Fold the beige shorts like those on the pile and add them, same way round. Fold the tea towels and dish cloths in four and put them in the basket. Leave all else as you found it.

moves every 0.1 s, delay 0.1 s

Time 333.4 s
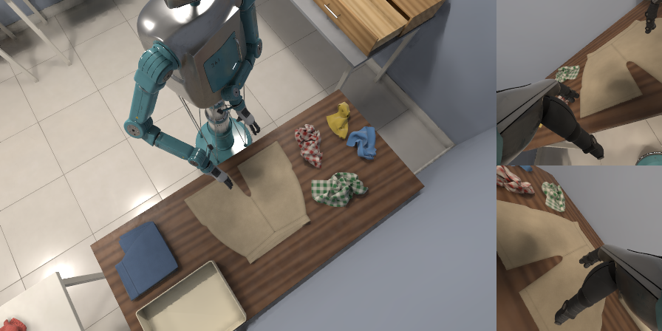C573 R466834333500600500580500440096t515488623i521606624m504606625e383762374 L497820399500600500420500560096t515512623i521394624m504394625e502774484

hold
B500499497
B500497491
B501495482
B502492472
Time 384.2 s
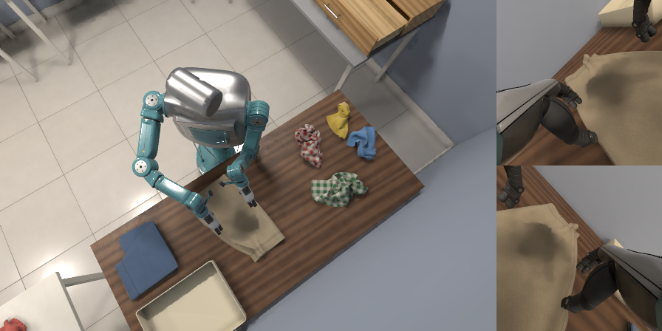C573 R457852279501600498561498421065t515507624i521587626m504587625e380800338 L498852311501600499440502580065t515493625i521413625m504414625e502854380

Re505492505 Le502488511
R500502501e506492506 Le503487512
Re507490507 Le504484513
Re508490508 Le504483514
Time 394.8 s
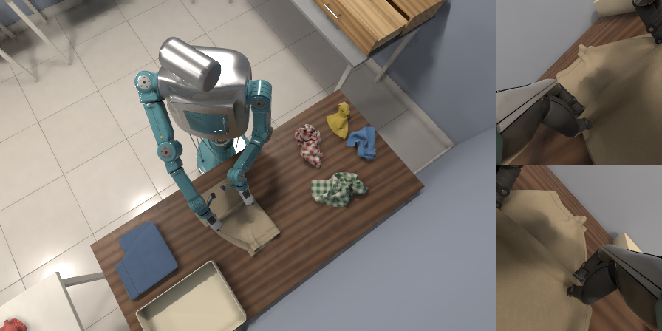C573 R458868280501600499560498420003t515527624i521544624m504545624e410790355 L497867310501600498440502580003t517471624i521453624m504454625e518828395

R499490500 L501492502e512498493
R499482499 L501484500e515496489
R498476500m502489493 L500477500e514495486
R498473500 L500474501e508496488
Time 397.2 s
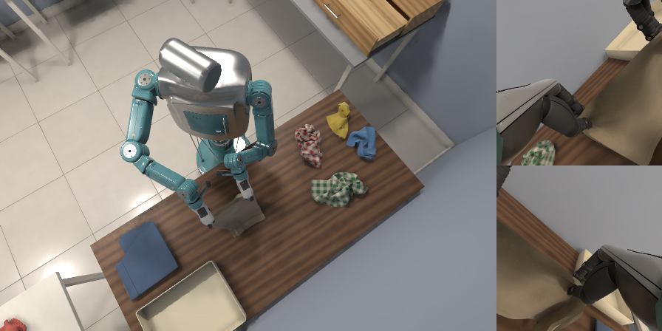C573 R457817279509598485548482414002t514528624i521545624m504546625e379771346 L498818307509599486452517586002t517470624i521453625m504454625e522821373

hold
hold
hold
hold
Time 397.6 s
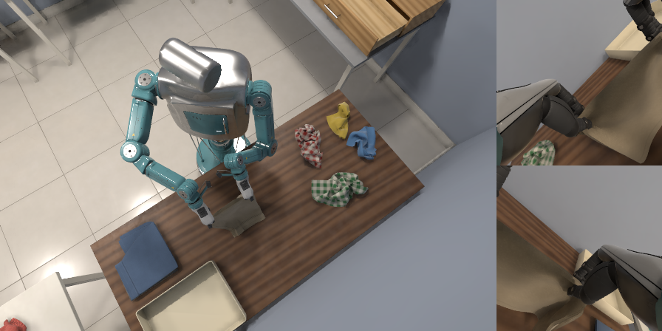C573 R457818279509598485548482414002t514528624i521545624m504546625e379771346 L498818307509599486452517586002t517470624i521453625m504454625e522821373

hold
hold
hold
hold
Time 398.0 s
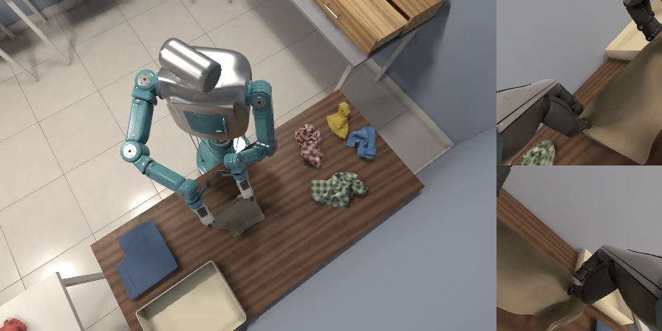C573 R457818279509598485548482414002t514528624i521545624m504546625e379771346 L498818307509599486452517586002t517470624i521453625m504454625e522821373

hold
hold
hold
hold
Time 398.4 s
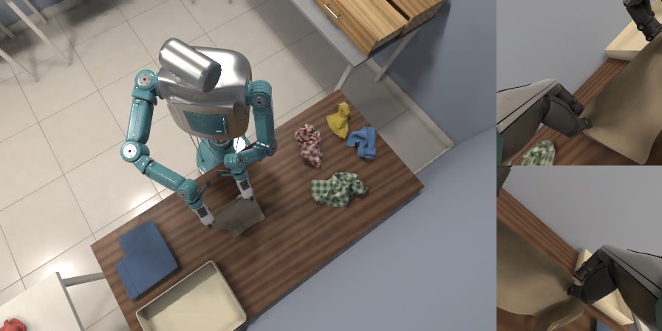C573 R457818279509598485548482414002t514528624i521545624m504546625e379771346 L498818307509599486452517586002t517470624i521453625m504454625e522821373

hold
hold
R494492501499502500500 L498492496499503500500
R488484502499505499500 L495483491497506500500
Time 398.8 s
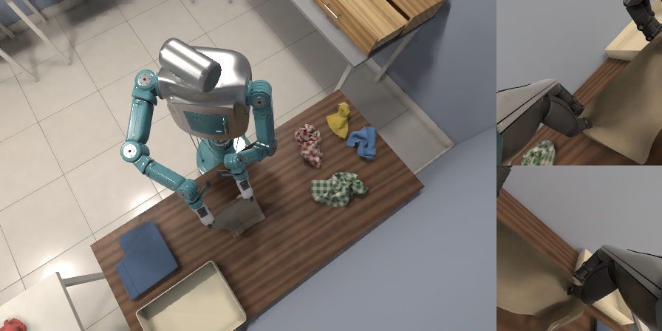C573 R457817279509598485548482414002t514528624i521545624m504546625e379771346 L498818307509599486452517586002t517470624i521452625m504454625e522821373

R482477502498508499500 L492476487496509499500
R480474503497510499500 L490473485495511498500
R479473504497510499500 L489473483494512498500
R478475504497510499500 L488474483494512499500e501488483
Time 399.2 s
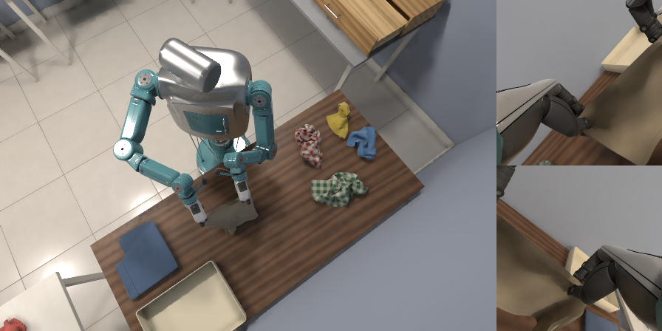C573 R449808280508598480537478409002t514528624i521544624m504546625e373769347 L494808301509597478465523591002t517470624i521452625m504454625e521818367

R478478504497511499500 L487478483495512499500
R478481505497511499500 L486481482495512499500
R478484506497511498500e486493504 L484484481495512499500
R478485506497512498500 L482484481495513500500
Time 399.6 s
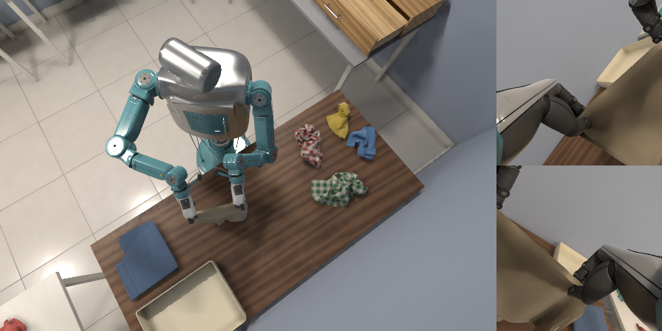C573 R440799282507596474522474406002t514528624i521544624m504546625e366766349 L488799293506595470481531593002t518470624i521452625m504454625e521814361

R477486506497512498500 L481486480495513501500
R477487507497512498500 L480487479495513501500
R477488507497512498500 L479488478495513501500
R478490507497512497500 L477489478494513501500
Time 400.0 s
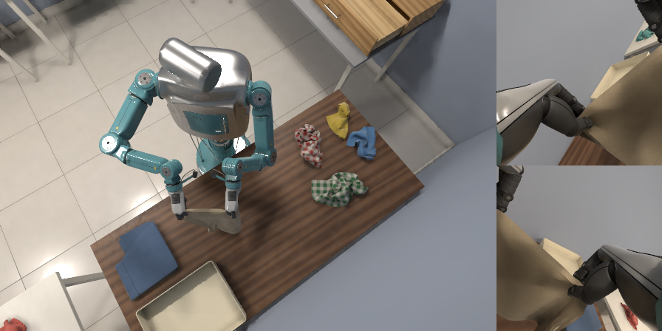C573 R430793284505595469504469405002t513528624i521544623m504546625e360765351 L480793284499593463499537593002t518470624i521452625m504454625e520810356

R479491507497512497500 L477491478494513500500
R479492506497512498500 L476492478495513500500
R481493506497512498500 L475494479495513501500e501489490
R482494505497512498500 L475495480495513501500e508486488
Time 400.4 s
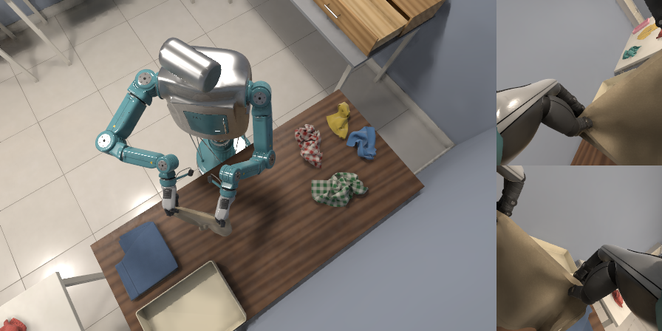C573 R421789287503593464486464408002t513528624i521544623m504546625e355765353 L469789274492590458516543589002t519470624i521452625m504454625e518806352

R484495505497511498500e495498503 L475496481495513501500e505486489
R485496504497510499500e495498502 L475497482496512502500e498489491
R485497503497509500500e496499502 L474497482497511502500
R486498503497509500500e497501502 L473497482497511502500e496487489
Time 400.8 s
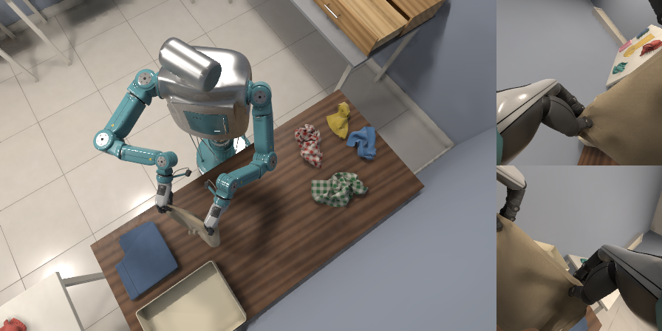C573 R414787288499591459471461413002t512528624i521544623m504546625e353765355 L458787266483587455530549582002t519470624i521452625m504454625e518801347

R487497503497509499500e498501502 L473497481496512503500e499483488
R488497504497509499500e498501501 L474498481496512503500e498483488
R488497503496509499500 L473498482497511502500e497480487
R488498502496510499500 L472499482497511502500e493479487
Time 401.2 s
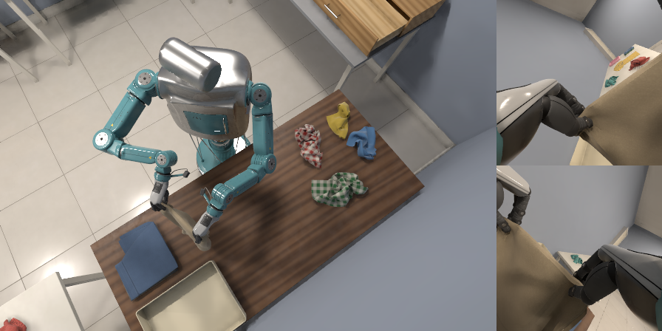C573 R408786289495589455460457419002t512528624i521544623m504546625e352765355 L446786258473585454542553574002t519470624i521452625m504454625e517794342

R489499502497510499500 L472499481496511502500
R491499502497509499500 L473500482497511502500
R493499502497507499500 L478500486497509502500
R495499501498505500500 L484500489498507502500
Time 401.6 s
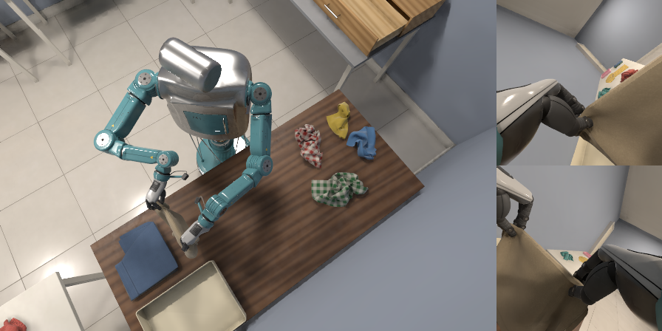C573 R404786290490587452450454427002t512528624i521544623m504546625e353766355 L436786251465583456551556565002t520470625i521452625m504455625e511785337

R498500501499503500500 L492501494
L498500497499501500500
hold
hold
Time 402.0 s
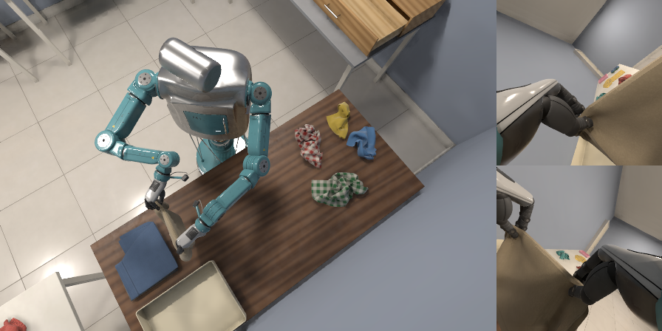C573 R403786290488586451445453431002t512528624i521544624m504546625e354767355 L431785249461581457554558560002t520470625i521452625m504455625e508782336

hold
hold
hold
hold
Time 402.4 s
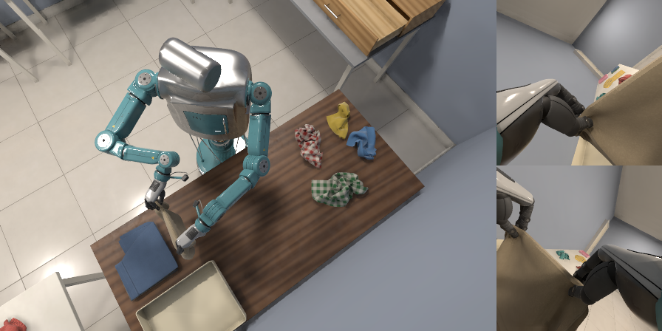C573 R403786290488586451445453431002t512528624i521544624m504546625e354767355 L431785249461581456554559560002t520470625i521452625m504455625e508782336

hold
hold
hold
hold
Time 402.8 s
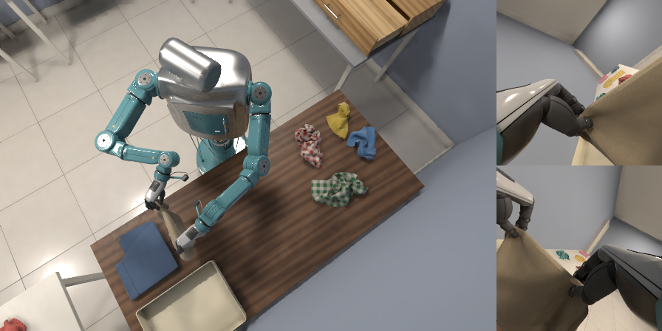C573 R403786290488586451445453431002t512528624i521544624m504546625e354767355 L431785249461581456554559560002t520470625i521452625m504455625e508782336

hold
hold
hold
hold
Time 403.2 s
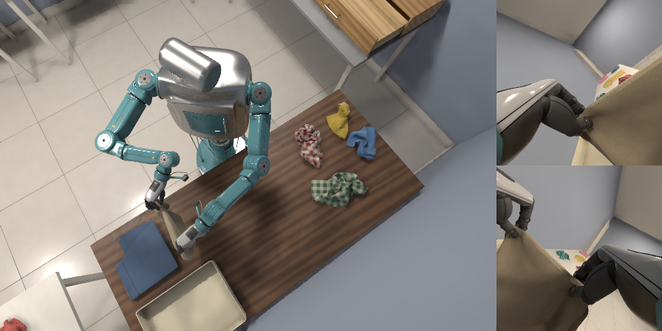C573 R403786290488586451445453431002t512528624i521545624m504546625e354767355 L431785249461581456554559560002t520470625i521452625m504455625e508782336

hold
hold
hold
hold
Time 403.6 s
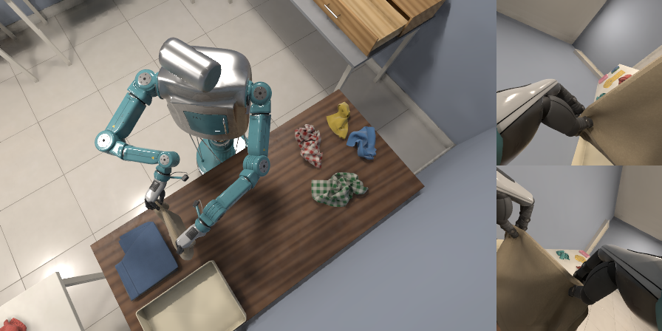C573 R403786290488586451445453431002t512528624i521545624m504546625e354767355 L431785249461581456554559560002t520470625i521452625m504455625e508782336

hold
hold
hold
hold
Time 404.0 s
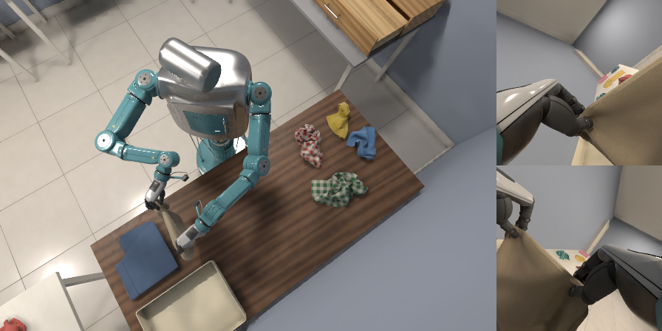C573 R403786290488586451445453431002t512528624i521545624m504546625e354767355 L431785249461581456554559560002t520470625i521452625m504455625e508782336

hold
hold
hold
hold
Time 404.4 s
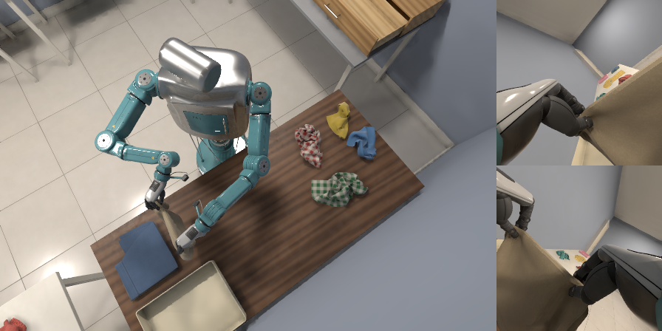C573 R403786290488586451445453431002t512528624i521545624m504546625e354767355 L431785249461581456554559560002t520470625i521452625m504455625e508782336

hold
hold
hold
hold
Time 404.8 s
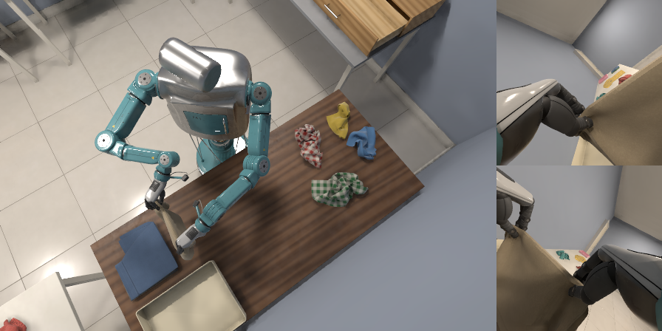C573 R403786290488586451445453431002t512528624i521545624m504546625e354767355 L431785249461581456554559560002t520470625i521452625m504455625e508782336

hold
hold
hold
hold
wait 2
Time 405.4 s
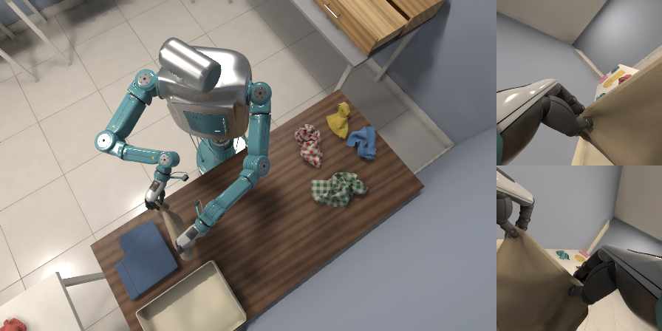C573 R403786290488586451445453431002t512528624i521545624m504546625e354767355 L431785249461581456554559560002t520470625i521452625m504455625e508782336

hold
hold
hold
hold
hold
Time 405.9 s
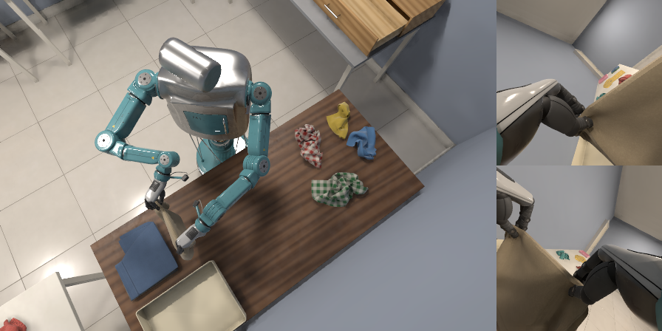C573 R403786290488586451445453431002t512528624i521545624m504546625e354767355 L431785249461581456554559560002t520470625i521452625m504455625e508782336

hold
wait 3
B504495500
B511488500
B519480500
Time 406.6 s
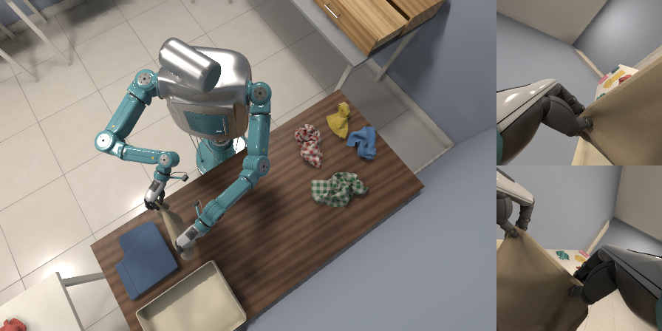C573 R402785289488586451446453431002t512528624i521545624m504546625e353767354 L430785248461581456554559560002t520470625i521452625m504455625e507782335

B526472500
B531465500
B536460500
B539456499
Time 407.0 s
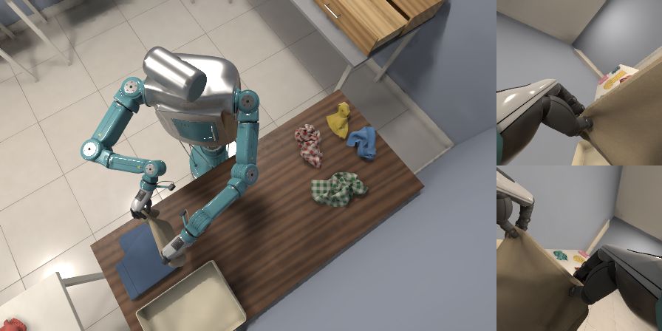C573 R388786278488586451446453431002t512528624i521545624m504546625e341767345 L416785238461581456554559560002t520470625i521452625m504455625e495782326

B542453499
B544451500
B546451500
B545451500
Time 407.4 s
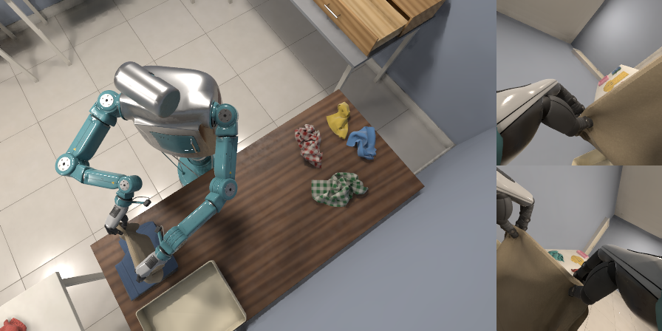C573 R365786262488586451445453431002t512528624i521545624m504546625e318767329 L392785221461581456554559560002t520470624i521452625m504455625e473782310

B543453500
B540456500
B536460499
B531465500
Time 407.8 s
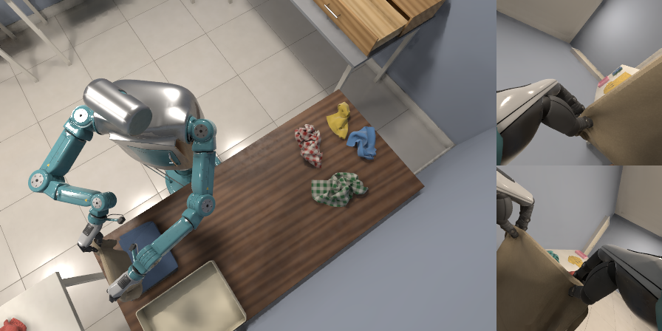C573 R342786246488586451445453431002t512528624i521545624m504546625e296767313 L370785205461581457554559560002t520470624i521452625m504455625e450782294

B526472500
B519479500
B512486500
B506493500
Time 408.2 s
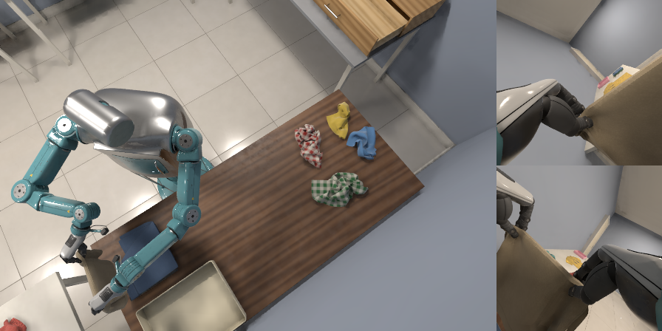C573 R330786237488586451445453431002t512528624i521545624m504546625e282767303 L357785196461581457554558560002t520470624i521452625m504455625e436782283

hold
hold
hold
hold
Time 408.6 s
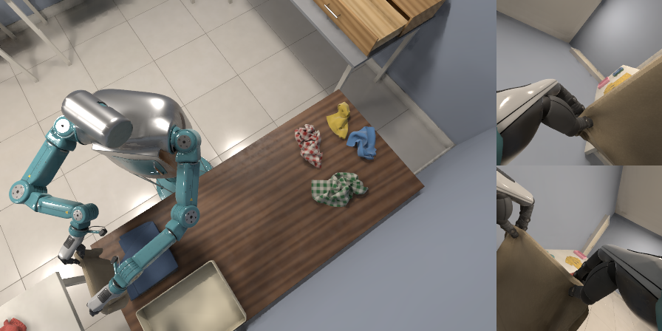C573 R329786236488586451445453431002t512528624i521545624m504546625e280767301 L357785195461581457554559560002t520470624i521452625m504455625e434782282

hold
R500500500500500500500 L500500500
hold
hold
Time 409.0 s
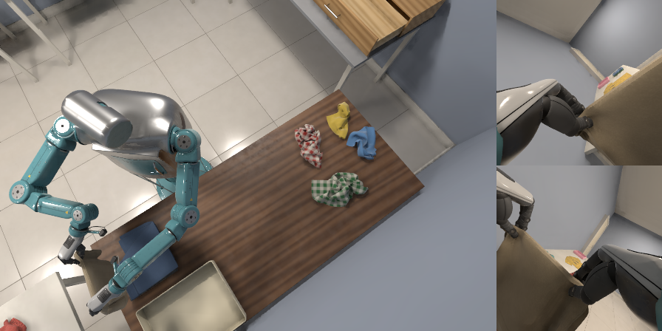C573 R329786236488586451445453431002t512528624i521544624m504546625e280767301 L356785195461581457554559560002t520470624i521452625m504455625e434782282

hold
hold
hold
L501500500
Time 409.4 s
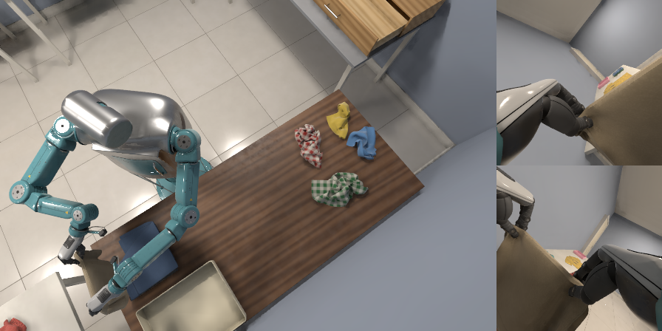C573 R329786236488586451445453431002t512528624i521544624m504546625e280767301 L356785195461581457554559560002t520470624i521452625m504455625e434782282

hold
hold
hold
hold
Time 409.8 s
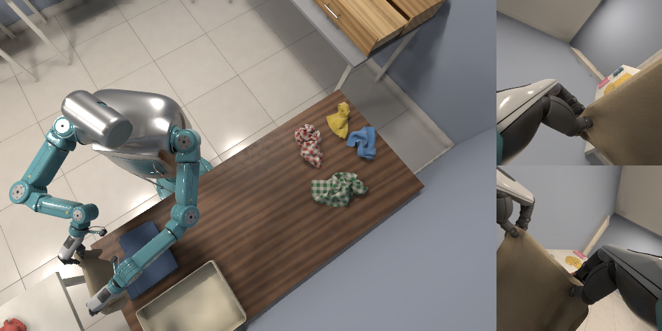C573 R329786236488586451445453431002t512528624i521544624m504546625e280767301 L356785195461581457554559560002t520470624i521452625m504455625e434782282

hold
hold
hold
hold
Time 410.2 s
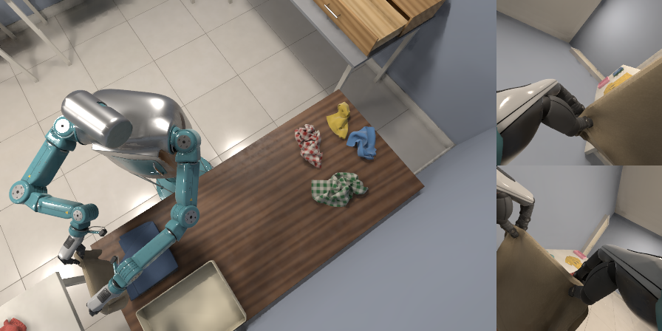C573 R329786236488586451445453431002t512528624i521544624m504546625e280767301 L356785195461581457554558560002t520470624i521452625m504455625e434782282

hold
hold
hold
hold
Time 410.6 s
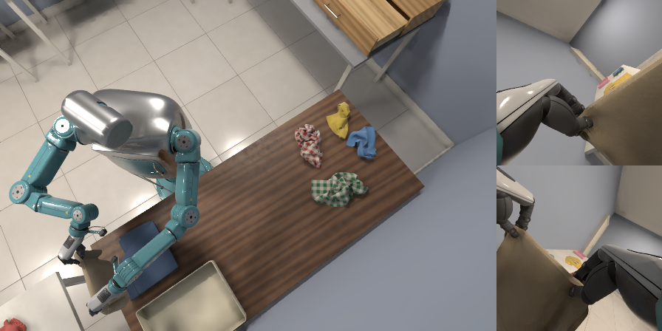C573 R329786236488586451445453431002t512528624i521544624m504546625e280767301 L356785195461581457554558560002t520470624i521452625m504455625e434782282

hold
hold
R492501498500499501500 L492502497499500501500
R483503495 L483505495498500502500
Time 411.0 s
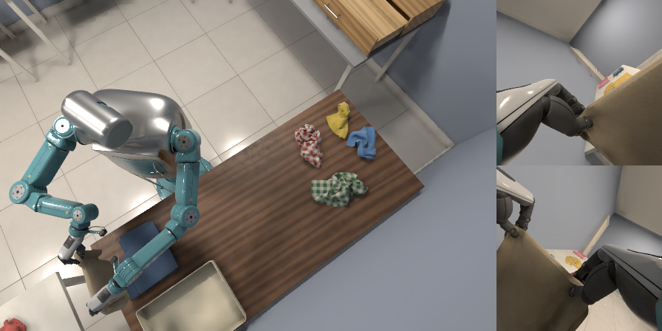C573 R329786236488586451445453431002t512528624i521544624m504546625e280767301 L356785195461581456554559560002t520470624i521452625m504455625e434782282

R475506494500499502500 L475507494496500503500
R473507493499499502500 L474509494495500504500
R479509495499498502500 L480511495496500504500
R487511497500498502500 L488513497496499503500
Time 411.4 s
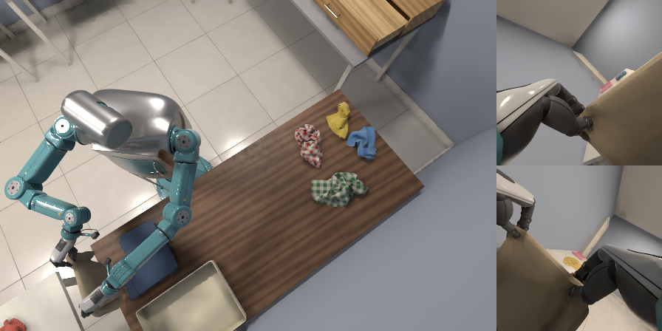C573 R319788233486586450447451430002t512528624i521544624m504546625e274767306 L346788193457577453552564557002t520469624i521452625m504455625e426781283

R496514500500499502500 L497514500
R502516503e500505501 L503517503500500500500
R508519505e502507500 L508519505501500499500
R510522507e505510499 L510522506501500499500
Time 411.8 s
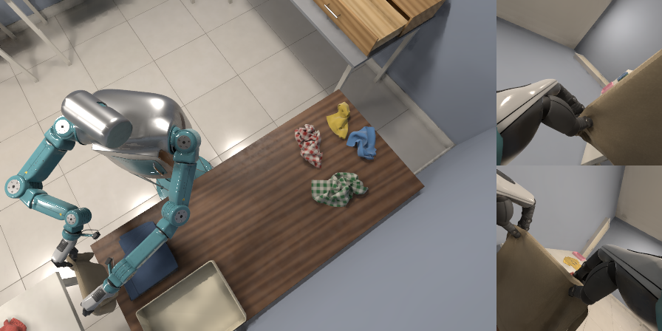C573 R317795233485585450449450430002t512528624i521545624m504546625e272770308 L345795193456575451550566556002t520469624i521452625m504454625e424784284

R512524509 L513524508502500499500
R514525510 L514525509502500499500
R516525511 L516525510501500498500
R516525511 L517525511501500498500
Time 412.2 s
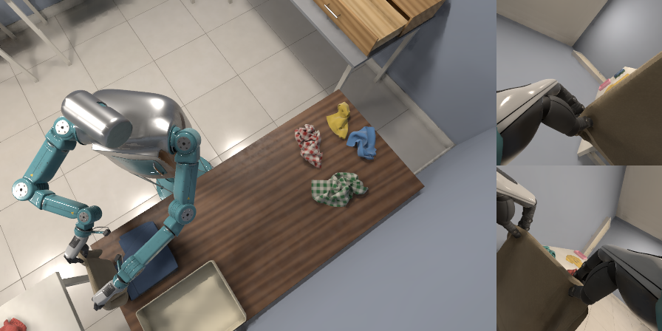C573 R323805237485585450449450430002t512528624i521545624m504546625e275775307 L350805196457577452551564557002t520469624i521452625m504454625e428791287

R516524511 L517524511502500499500
R516523511e511512498 L516523511502500499500
R515521511e511511498 L515521510
R515520511e511511499 L516520510
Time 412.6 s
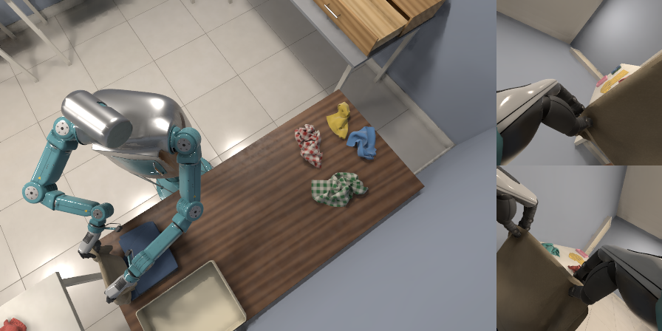C573 R330815241485585450449450430002t512528624i521544624m504546625e280781306 L357815201459579454552562559001t520469624i521452625m504455625e435798291

R515519511e512513499 L516520510
R515518510e512513499 L516520511501500499500
R515519511e513513500 L516520511
R516518511e514512500 L516518511
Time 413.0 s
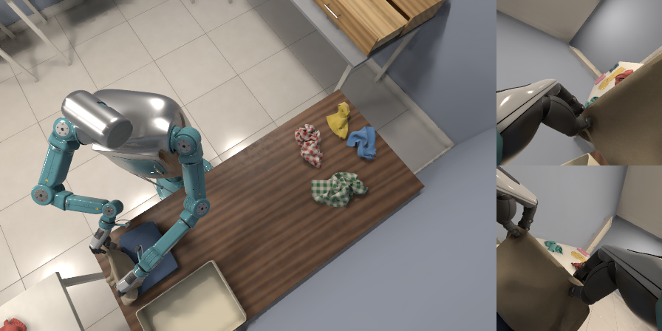C573 R336823246485585450449450430002t512528624i521544624m504546625e285787306 L363823205460579454553561559001t520469624i521452625m504455625e441804295

R517517512e515512500 L517518511501500500500
R517518512e515513501 L518518512
R517517512e515513501 L518517512501501499500
R518516512e516512501 L519517512
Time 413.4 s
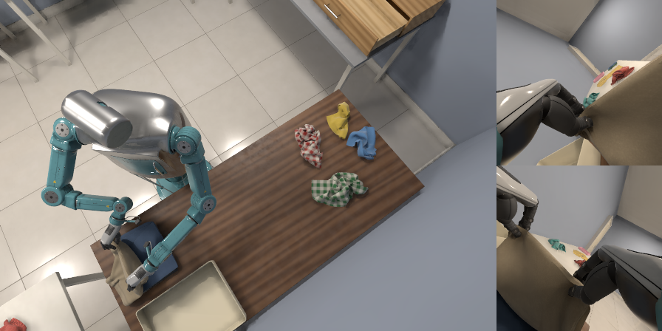C573 R343831250485585450449450430002t512528624i521544624m504546625e291792306 L370831210460580455553560560001t520469624i521452625m504455625e448807300

R518516513e517512502 L519517512501500499500
R518515512e517511502 L518515512
R515513511 L515513510
R511509508 L512509507
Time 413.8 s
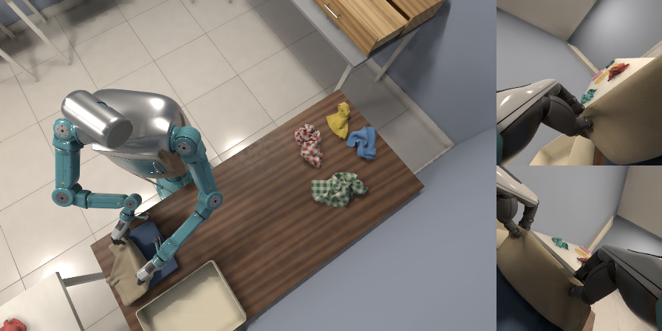C573 R350837256485585450449450430002t512528624i521544624m504546625e298797307 L378837215461581456554559560001t520469624i521452625m504455625e455810305

R506505504 L506505504
hold
L500500501501500500500
hold
